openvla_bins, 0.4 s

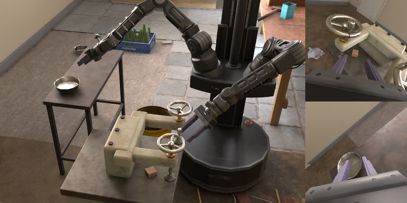R -408 -227 2084, -70 39 59, 54 -24 81, 40. L 151 151 1625, -74 67 12, -42 -59 69, 57. Camera 1746, 0 -83 -56

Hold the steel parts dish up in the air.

128 152 144 128 128 128 93 128 152 144 128 128 128 133
